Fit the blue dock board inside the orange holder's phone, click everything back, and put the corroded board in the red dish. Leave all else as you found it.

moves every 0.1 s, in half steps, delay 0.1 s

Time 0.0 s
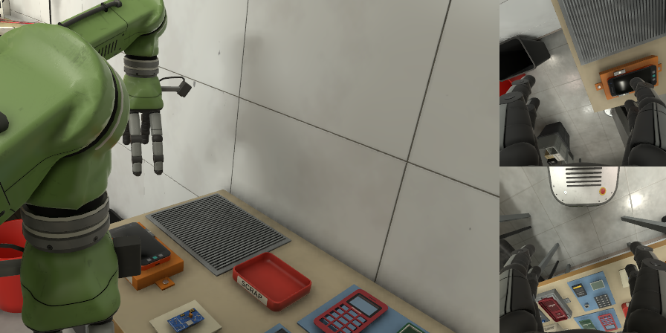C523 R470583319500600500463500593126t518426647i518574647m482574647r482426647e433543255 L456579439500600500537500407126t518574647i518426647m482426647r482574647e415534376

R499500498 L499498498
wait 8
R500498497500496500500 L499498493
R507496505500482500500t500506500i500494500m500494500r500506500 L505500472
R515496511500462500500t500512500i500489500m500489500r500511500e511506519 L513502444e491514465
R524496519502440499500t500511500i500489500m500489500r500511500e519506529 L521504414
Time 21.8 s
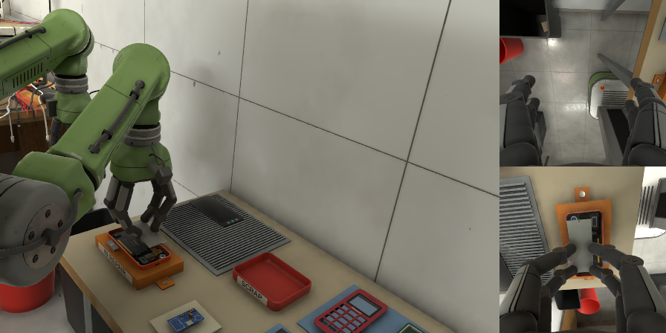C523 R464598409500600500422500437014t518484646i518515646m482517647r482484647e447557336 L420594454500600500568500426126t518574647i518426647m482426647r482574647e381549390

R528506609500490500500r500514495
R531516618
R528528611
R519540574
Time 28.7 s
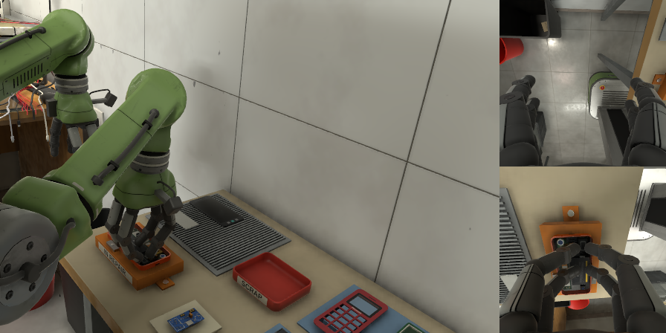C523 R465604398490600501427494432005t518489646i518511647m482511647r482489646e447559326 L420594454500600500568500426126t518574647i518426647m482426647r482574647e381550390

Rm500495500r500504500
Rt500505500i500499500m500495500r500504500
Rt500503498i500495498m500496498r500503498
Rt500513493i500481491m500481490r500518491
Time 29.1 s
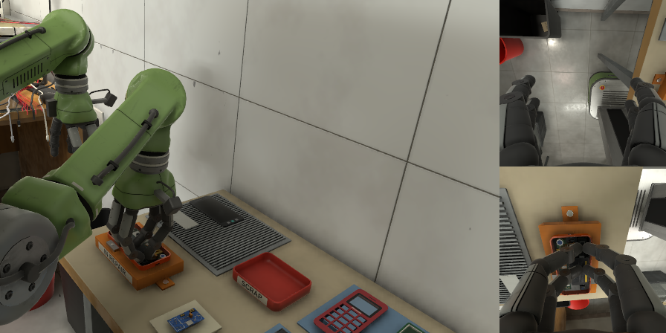C523 R465604398490600501427493432000t518493647i518508647m482506647r482492647e447559326 L420594454500600500568500426126t518574647i518426647m482426647r482574647e381550390

Rt500522487i500467480m500468479r500531480
Rt500527483i500463474m500463473r500537474
Rr500536475
Ri500465475
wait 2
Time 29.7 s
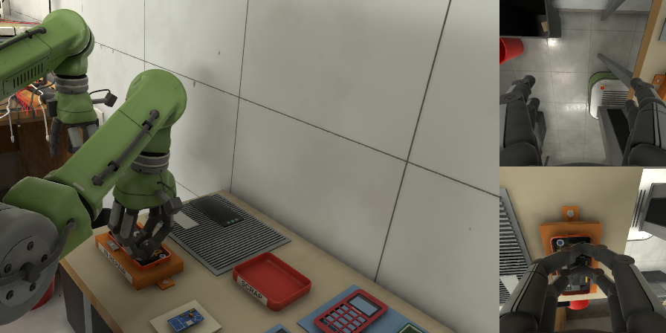C523 R465604398490600500427493432000t518495646i518504645m482504646r482495645e447559326 L420594455500600500568500426126t518574647i518426647m482426647r482574647e381550390

R499500498
hold
R499496498
R499494498
R499492498
R499492496
R499490498
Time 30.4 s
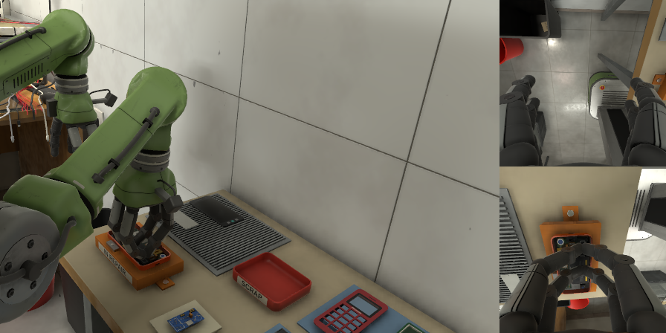C523 R465603398490600501427493432000t518495646i518504645m482504646r482495645e447559327 L420594455500600500568500426126t518574647i518426647m482426647r482574647e381550390

R499488498
R499484498
R499482498
R499480498t500523486i500468479m500468477r500532479
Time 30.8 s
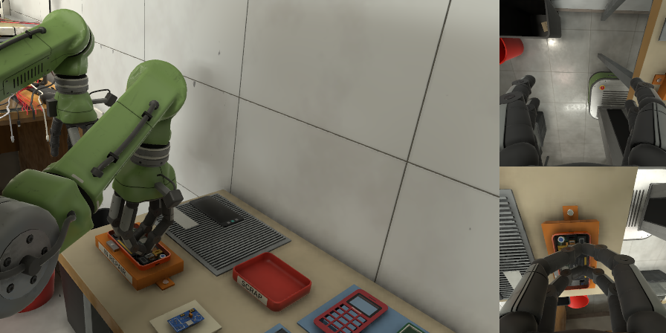C523 R465600398490600501427493432000t518495646i518504645m482504646r482495645e448557327 L420594455500600500568500426126t518574647i518426647m482426647r482574647e381550390

R499482498t500516490i500477486m500476485r500523486
R499488498t500509495i500486493m500485492r500514493
Rt500502498i500496498m500496497r500504498
Rt500500499i500499500m500499499r500501499
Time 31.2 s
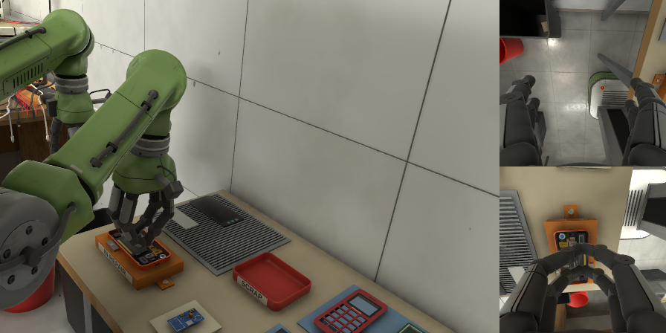C523 R465597398490600501427493432000t518494646i518505645m482504646r482494646e448555327 L420594455500600500568500426126t518574647i518426647m482426647r482574647e381550390

Ri500500499r500501499
Rt500501499r500501499
Rt500498499i500502500m500502499r500498499
Rt500492500i500508501m500508500r500493500
Rt500489501i500512502m500513501r500489501
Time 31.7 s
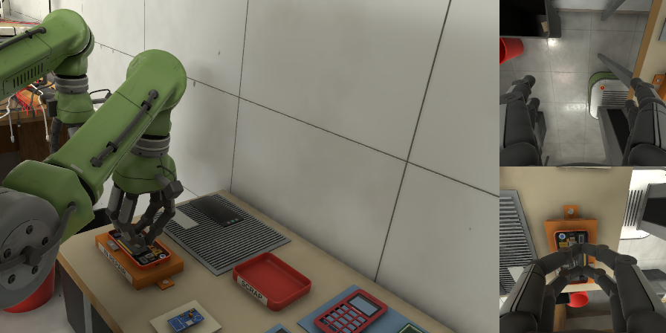C523 R465597398490600501427493432000t518492645i518507645m482506646r482492645e448555327 L420594455500600500568500426126t518574647i518426647m482426647r482574647e381550390

Rm500511501
Rt500496501m500506501r500495501
Rt500500501i500502500
Rt500501500m500499500r500501500
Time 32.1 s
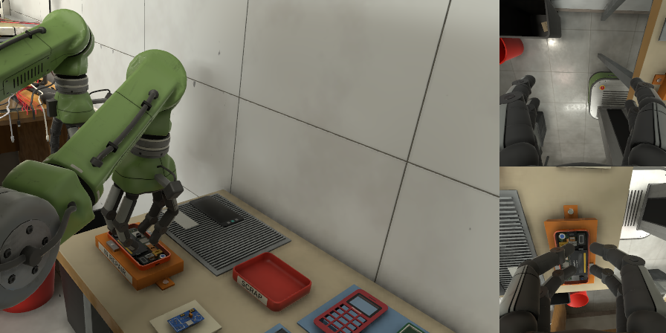C523 R465597398490600501427493432020t518482647i518518647m482518647r482482646e448555327 L420594455500600500568500426126t518574647i518426647m482426647r482574647e381550390

Ri500497500m500498500
Rt500505500i500495500m500495500r500504500
Rt500504500i500495500
Rt500504500i500496500m500495500r500504500
Rt500501500i500498500m500498500r500501500
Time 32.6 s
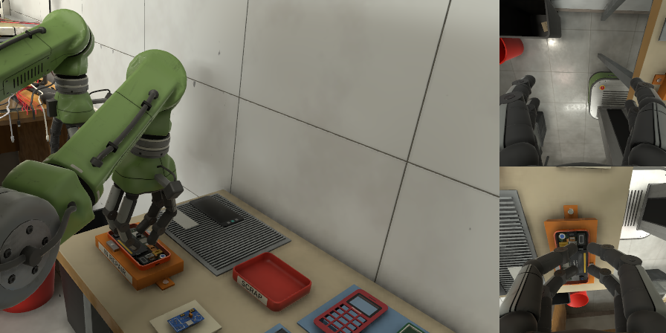C523 R465597398490600501427493432011t518486647i518514647m482514647r482485646e448555327 L420594455500600500568500426126t518574647i518426647m482426647r482574647e381550390

Rt500508497i500489495m500489495r500510496
Rt500502500i500498500m500499500r500502500
Rt500504498i500493497m500493497r500506498
Rt500509496i500486494m500486494r500513494
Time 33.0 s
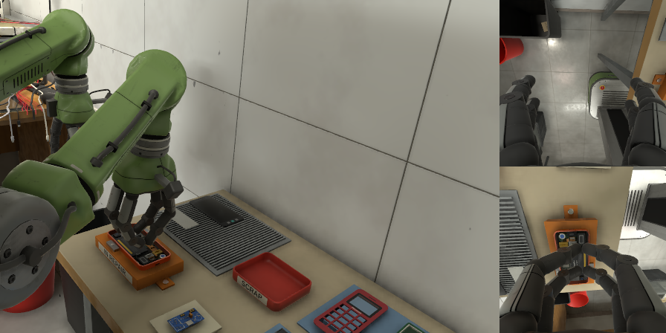C523 R465597398490600501427493432001t518491646i518508645m482508645r482490645e448555327 L420594455500600500568500426126t518574647i518426647m482426647r482574647e381550390

Rt500498501i500503501m500503501r500499501
hold
hold
Rr500498501
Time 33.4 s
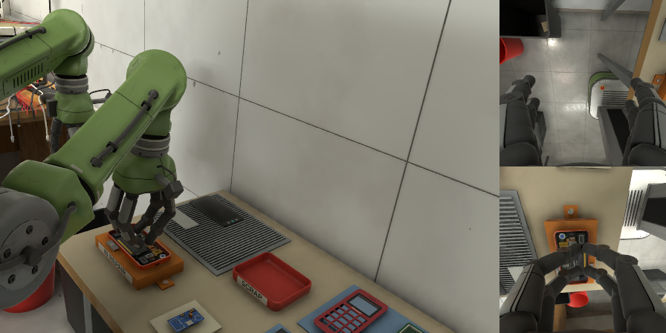C523 R465597398490600501427493432003t518490646i518509646m482509646r482491646e448555327 L420594455500600500568500426126t518574647i518426647m482426647r482574647e381550390

Rm500501501
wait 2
R499520498500502500500
R499538498
R499534498
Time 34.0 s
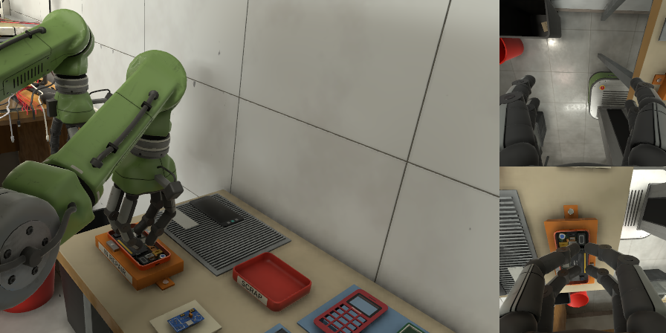C523 R465598398490600501427493432005t518489646i518510646m482511647r482490646e448556327 L420594455500600500568500426126t518574647i518426647m482426647r482574647e381550390

R499516498
R499508498
R499504498
hold
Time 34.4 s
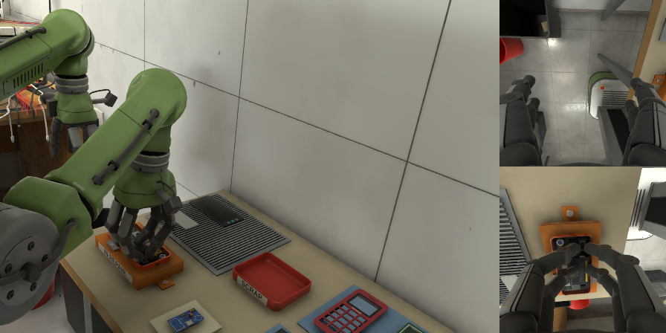C523 R465604398490600501426493433005t518489646i518510646m482511647r482490646e447559327 L420594455500600500568500426126t518574647i518426647m482426647r482574647e381550390

R499504496
Rt500501501i500498500m500497500r500502500
Rt500503501i500496501m500495500r500504501
Rt500504501m500494500
Rt500505500i500499500m500495500r500505500
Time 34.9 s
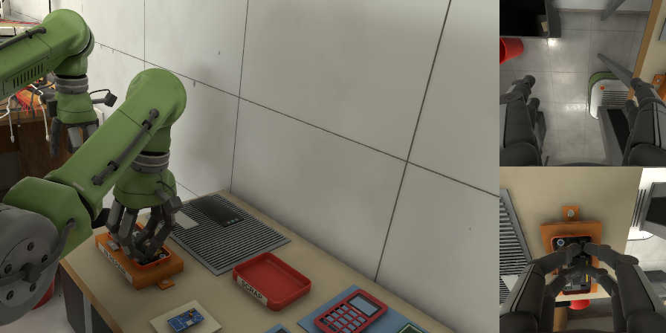C523 R465604398491600501426494433003t518490646i518510646m482510647r482490646e447559327 L420594455500600500568500426126t518574647i518426647m482426647r482574647e381550390

Rt500504499i500494498m500494498r500506498
Rt500514493i500479490m500480489r500521489
Rt500523486i500466479m500467478r500533478
Rt500526483i500462473m500462472r500538472
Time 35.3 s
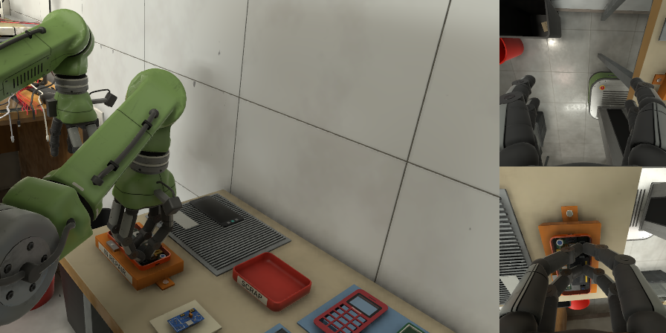C523 R465604398490600500426493433000t518494646i518505646m482505646r482494647e447559327 L420594455500600500568500426126t518574647i518426647m482426647r482574647e381550390

hold
Ri500464474r500537473
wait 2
R499502498
R499500498
R499498498
R499494498
R499492496
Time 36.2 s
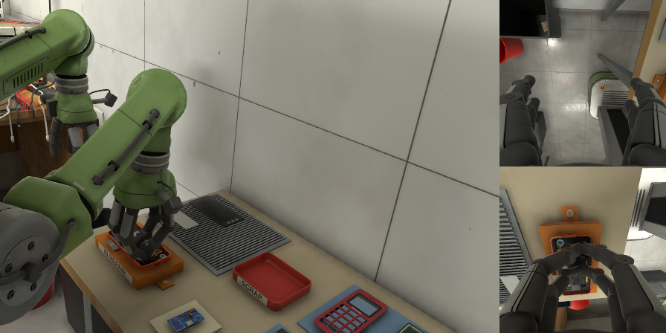C523 R465604398490600500426493433000t518495646i518504645m482504646r482495646e447559327 L420594455500600500568500426126t518574647i518426647m482426647r482574647e381550390

R499490496m500464473
R499490498
R500488500
R500484500
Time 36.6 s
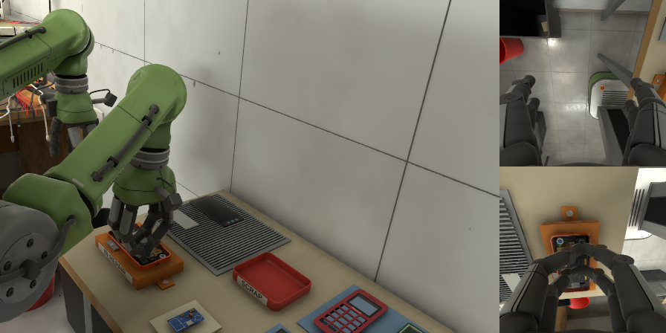C523 R465602398490599501426493433000t518495646i518504645m482504646r482495646e447558327 L420594454500600500568500426126t518574647i518426647m482426647r482574647e381550390

R499482498
R499480496
R499480498t500520488i500471482m500471481r500530481
R499488498t500513492i500480489m500480488r500521488
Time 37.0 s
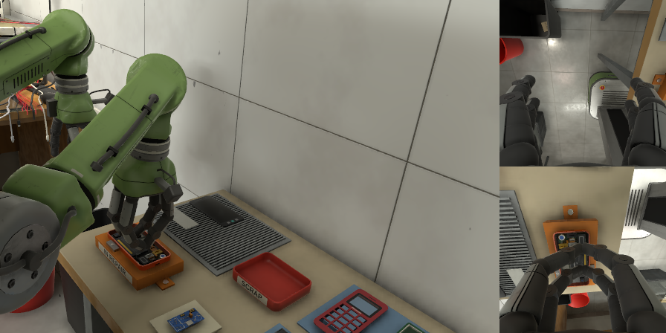C523 R465599398490600501426493433000t518495646i518504645m482504646r482495646e448556327 L420594455500600500568500426126t518574647i518426647m482426647r482574647e381550390

Rt500506496i500490495m500490494r500511494
Rt500500499i500498499m500498498r500503498
Ri500499499r500502498
Rt500501499m500497498
Rt500498499i500502500m500501499r500499499
